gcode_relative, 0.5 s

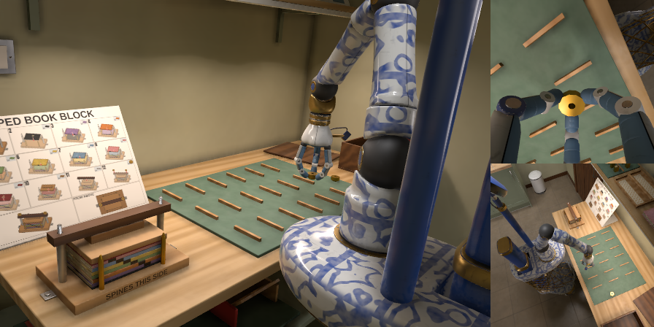R 369 -225 121, 0 -1 -100, -45 89 -1, 25, tips 0 -21 146, 18 10 146, -18 10 146. Base. Camera -265 772 508, 64 -71 -31, -72 -69 8

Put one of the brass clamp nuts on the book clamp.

G91 G1 X11.1 Y116.6 Z16.4 A0.0 B0.0 C17.9 S10.8
